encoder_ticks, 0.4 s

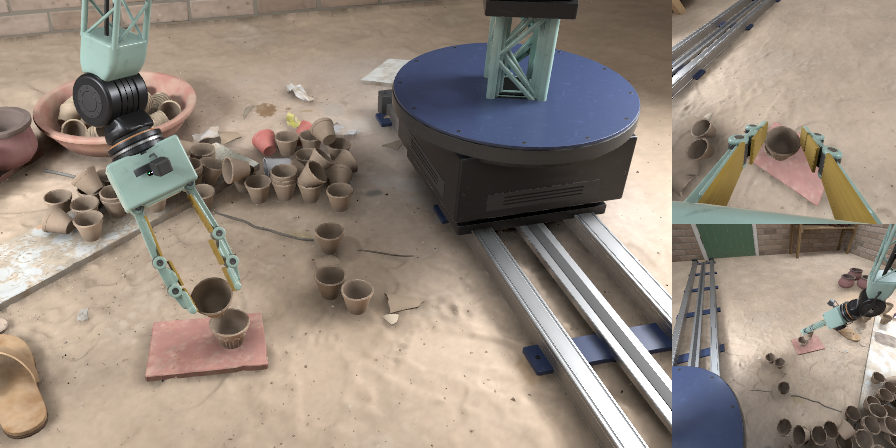R joints 60 103 64 55 44 -145, 545 -509 138, 39 48 -79, 59 -78 -19, 65. Torso joints 12. Base. Camera 1448 -202 920, -81 -9 -58, -11 99 0
2733,3217,2777,2676,2553,401,65,12,0,0,2048

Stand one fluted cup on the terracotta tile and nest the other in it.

2803,3283,2752,2828,2688,170,60,12,0,0,2048
